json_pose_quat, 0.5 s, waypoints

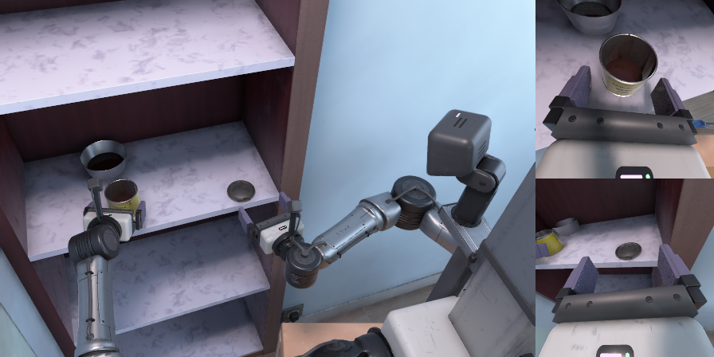R 443 264 57, 98 22 0, 22 -98 0, 94. L 532 581 37, 87 -27 -42, -30 -95 0, 94. Base. Camera -239 496 915, 65 -23 -73, -27 -96 5
{"right": {"position": [0.443, 0.264, 0.057], "rotation": [0.076, -0.703, -0.079, -0.703], "gripper": 0.094}, "left": {"position": [0.532, 0.581, 0.037], "rotation": [0.081, 0.833, -0.127, 0.533], "gripper": 0.094}, "base": [0.000, 0.000, 0.000]}

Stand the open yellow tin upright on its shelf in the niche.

{"right": {"position": [0.443, 0.265, 0.057], "rotation": [0.080, -0.703, -0.079, -0.703]}, "left": {"position": [0.468, 0.601, 0.076], "rotation": [0.077, 0.834, -0.129, 0.530]}}
